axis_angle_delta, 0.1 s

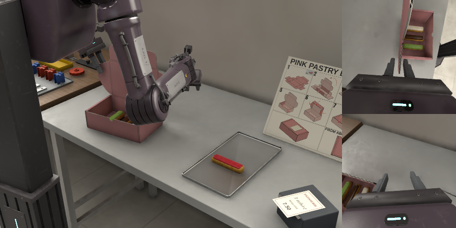R 533 -201 169, 68 21 -70, 30 -95 0, 62. L 518 173 182, -3 -49 -87, -100 4 1, 23. Base. Camera -761 -818 836, 77 41 -48, 46 -89 -2

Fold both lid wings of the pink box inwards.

right position: -0.1 0.2 0.0
left position: 0.0 0.0 -0.1; rotation: -0.29 -0.64 0.71 0.1; gripper: 2.1
base: 0.0 0.0 0.0
